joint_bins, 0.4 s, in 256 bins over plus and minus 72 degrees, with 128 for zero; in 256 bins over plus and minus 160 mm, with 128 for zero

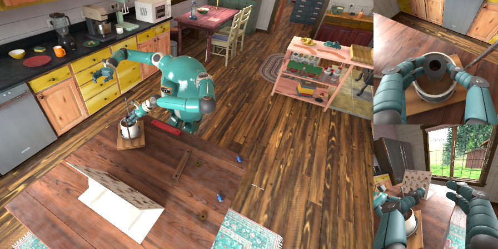R joints 54 81 -32 120 54 -13 129, 537 -163 1246, 73 68 1, 68 -73 2, 40, tips 0 -29 146, 12 28 147, -12 28 147. L joints 94 69 -82 119 -113 36 -51, 515 59 1067, 54 -56 -63, -74 -67 -3, 36, tips 0 27 145, 12 -26 146, -12 -27 147. Torso joints 487. Base. Camera 944 973 1898, -53 -51 -67, -71 70 3

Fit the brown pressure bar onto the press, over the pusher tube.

128 128 128 128 128 128 128 82 128 128 128 128 128 128 128 128 128 128 128 128 128 128 128 128 127 128 138 128 128 118 128 128 119 128 128 128 128 128
